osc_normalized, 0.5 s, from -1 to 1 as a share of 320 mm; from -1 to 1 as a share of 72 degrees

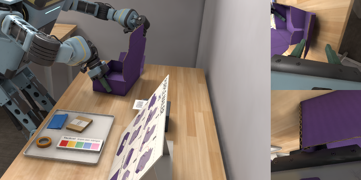R 501 -176 27, 56 -7 -82, 14 99 1, 13. L 545 211 67, -9 -70 -71, 8 70 -70, 60. Base. Camera 815 -1403 656, -14 88 -45, 98 18 4

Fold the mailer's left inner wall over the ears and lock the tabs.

[0.000, 0.000, 0.000, 0.000, 0.000, 0.000, 0.76, 0.006, 0.070, -0.040, 0.000, -0.003, 0.004, -0.09, 0.000, 0.000, 0.000]
